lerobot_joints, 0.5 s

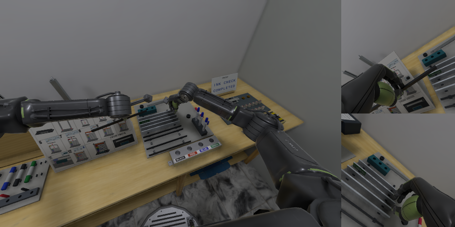R joints 64 29 -67 81 47 -63 33, 616 -116 143, 0 0 -100, 96 29 0, 11, tips 15 34 124, 24 60 126, 6 60 125, -10 40 66, -22 39 60. L joints 95 33 -103 113 46 -93 105, 517 138 230, 12 9 -99, -91 -38 -15, 0, tips 15 -41 123, 24 -54 126, 6 -54 125, -10 -42 56, -22 -42 51. Torso joints 463. Base. Head -9 46. Camera 105 -13 653, 69 -11 -72, -16 -99 0
{"right_j1.pos": 63.7, "right_j2.pos": 29.2, "right_j3.pos": -66.8, "right_j4.pos": 80.7, "right_j5.pos": 47.0, "right_j6.pos": -62.9, "right_j7.pos": 32.7, "right_grip.pos": 11, "right_thumb_x.pos": 15.1, "right_thumb_y.pos": 34.1, "right_thumb_z.pos": 124.4, "right_index_x.pos": 24.1, "right_index_y.pos": 59.8, "right_index_z.pos": 125.6, "right_middle_x.pos": 6.3, "right_middle_y.pos": 59.6, "right_middle_z.pos": 125.4, "right_ring_x.pos": -9.7, "right_ring_y.pos": 40.1, "right_ring_z.pos": 65.9, "right_little_x.pos": -21.6, "right_little_y.pos": 39.1, "right_little_z.pos": 59.7, "left_j1.pos": 95.4, "left_j2.pos": 32.6, "left_j3.pos": -102.7, "left_j4.pos": 113.1, "left_j5.pos": 46.4, "left_j6.pos": -93.0, "left_j7.pos": 105.1, "left_grip.pos": 0, "left_thumb_x.pos": 15.2, "left_thumb_y.pos": -41.4, "left_thumb_z.pos": 122.5, "left_index_x.pos": 24.0, "left_index_y.pos": -54.1, "left_index_z.pos": 125.5, "left_middle_x.pos": 5.7, "left_middle_y.pos": -54.3, "left_middle_z.pos": 124.7, "left_ring_x.pos": -10.1, "left_ring_y.pos": -42.3, "left_ring_z.pos": 56.1, "left_little_x.pos": -21.8, "left_little_y.pos": -41.8, "left_little_z.pos": 50.6, "t1.pos": 463.4, "forward.pos": 0.0, "left.pos": 0.0, "turn_left.pos": 0.0, "pan.pos": -9.2, "tilt.pos": 45.8}

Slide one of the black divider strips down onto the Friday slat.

{"right_j1.pos": 61.3, "right_j2.pos": 23.7, "right_j3.pos": -68.8, "right_j4.pos": 71.3, "right_j5.pos": 41.2, "right_j6.pos": -57.7, "right_j7.pos": 37.0, "right_grip.pos": 11, "right_thumb_x.pos": 15.2, "right_thumb_y.pos": 33.6, "right_thumb_z.pos": 124.4, "right_index_x.pos": 24.2, "right_index_y.pos": 59.9, "right_index_z.pos": 125.6, "right_middle_x.pos": 6.3, "right_middle_y.pos": 59.7, "right_middle_z.pos": 125.5, "right_ring_x.pos": -9.7, "right_ring_y.pos": 40.1, "right_ring_z.pos": 66.0, "right_little_x.pos": -21.4, "right_little_y.pos": 39.2, "right_little_z.pos": 59.9, "left_j1.pos": 103.7, "left_j2.pos": 50.2, "left_j3.pos": -101.5, "left_j4.pos": 119.2, "left_j5.pos": 46.3, "left_j6.pos": -95.2, "left_j7.pos": 96.3, "left_grip.pos": 0, "left_thumb_x.pos": 23.2, "left_thumb_y.pos": -85.5, "left_thumb_z.pos": 90.5, "left_index_x.pos": 16.8, "left_index_y.pos": -25.7, "left_index_z.pos": 109.0, "left_middle_x.pos": 4.4, "left_middle_y.pos": -29.0, "left_middle_z.pos": 107.5, "left_ring_x.pos": -10.6, "left_ring_y.pos": -41.8, "left_ring_z.pos": 56.7, "left_little_x.pos": -21.5, "left_little_y.pos": -41.8, "left_little_z.pos": 50.5, "t1.pos": 466.1, "forward.pos": 0.0, "left.pos": 0.0, "turn_left.pos": 0.0, "pan.pos": -9.2, "tilt.pos": 45.8}
